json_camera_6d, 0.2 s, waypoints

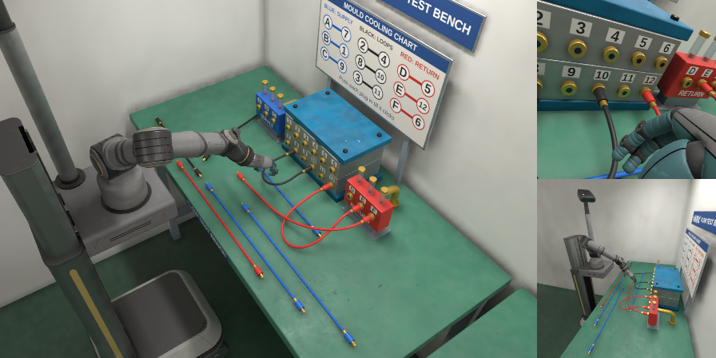R -12 -28 1541, 6 38 92, 98 16 -13, 27, tips 12 19 104, 20 59 106, 5 59 105. Base. Camera 1190, 0 -69 -72
{"arm": {"position": [-0.012, -0.028, 1.541], "rotation": [0.194, -0.911, 0.363, 0.979, 0.159, -0.125], "gripper": 0.027, "thumb": [0.012, 0.019, 0.104], "index": [0.020, 0.059, 0.106], "middle": [0.005, 0.059, 0.105]}, "base": [0.000, 0.000, 0.000]}

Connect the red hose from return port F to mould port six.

{"arm": {"position": [-0.046, -0.034, 1.559], "rotation": [-0.136, -0.916, 0.378, 0.991, -0.123, 0.058], "gripper": 0.028, "thumb": [0.011, 0.018, 0.104], "index": [0.020, 0.059, 0.106], "middle": [0.005, 0.060, 0.105]}, "base": [0.000, 0.001, 0.000]}
